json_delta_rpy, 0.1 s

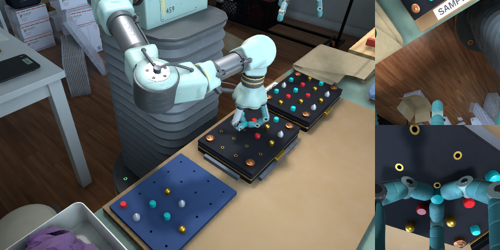R 442 -66 81, 0 0 -100, -1 100 0, 12, tips 0 -14 131, 12 6 132, -12 6 132. L 343 296 304, 0 0 -100, 0 -100 0, 142, tips 0 82 147, 71 -41 147, -71 -41 147. Base. Camera 796 -679 661, -53 55 -64, 72 70 1

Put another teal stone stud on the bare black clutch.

{"right": {"position": {"x": 0.2, "y": 0.1, "z": -3.1}, "grip": 0.00}}
